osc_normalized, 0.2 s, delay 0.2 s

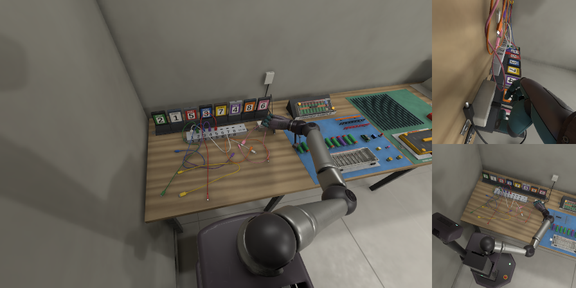R 655 -286 65, 91 8 -41, -2 99 16, 13, tips 17 27 106, 18 67 107, 7 43 73, -10 40 65, -21 39 58. Base. Camera 16 137 762, 60 -12 -79, -19 -98 0

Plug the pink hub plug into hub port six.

[-0.041, 0.038, 0.076, -0.001, 0.145, -0.102, 0.73, 0.000, 0.000, 0.000, 0.000, 0.000, 0.000, 0.000, 0.000, 0.000, 0.000, 0.000, 0.000, 0.000, 0.000, 0.000, 0.000, 0.000, 0.000]
